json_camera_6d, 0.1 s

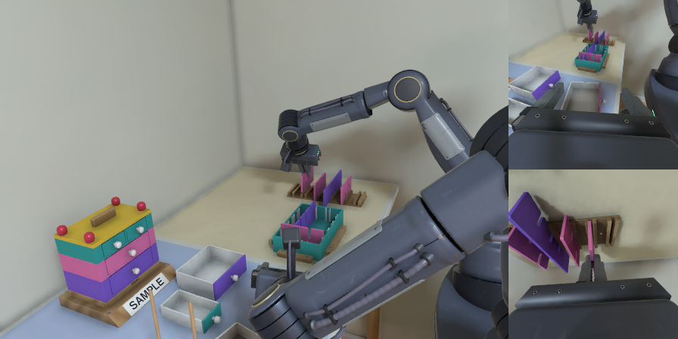R 168 9 1254, 30 58 75, -89 -10 44, 4. L 78 182 686, 19 1 98, 98 9 -19, 110. Base. Camera 530, -6 -94 -34
{"right": {"position": [0.168, 0.009, 1.254], "rotation": [-0.333, 0.807, -0.489, -0.893, -0.103, 0.438], "gripper": 0.004}, "left": {"position": [0.078, 0.182, 0.686], "rotation": [0.086, -0.996, -0.011, 0.978, 0.086, -0.188], "gripper": 0.110}, "base": [0.000, 0.000, 0.000]}

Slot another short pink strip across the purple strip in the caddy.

{"right": {"position": [0.162, -0.023, 1.222], "rotation": [-0.253, 0.814, -0.523, -0.935, -0.066, 0.349], "gripper": 0.000}, "left": {"position": [0.078, 0.182, 0.686], "rotation": [0.087, -0.996, -0.011, 0.978, 0.087, -0.187], "gripper": 0.110}, "base": [0.000, 0.000, 0.000]}
